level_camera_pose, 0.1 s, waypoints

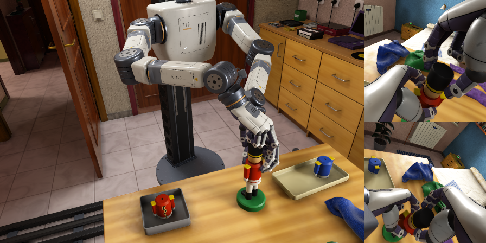R 173 474 609, -1 100 0, 83 1 -55, 45, tips 15 17 124, 24 77 125, 7 77 125, -10 39 64, -22 40 58. L 177 544 612, -50 61 -61, -77 0 64, 41, tips 15 -18 124, 24 -74 126, 7 -74 125, -10 -43 56, -22 -41 51. Base. Camera 697, -4 53 85, 100 7 0
R543619402499600500583501445045t500500500i500500500m500500500r500500500l500500500 L544636403450561439423500564041t500500500i500500500m500500500r500500500l500500500 B500500500

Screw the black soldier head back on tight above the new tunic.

R543619402499600500600501492036t500505500i500495500m500495500r500500501l501499501 L544637403450562439423500563026t501471493i497515497m499515495l501501501
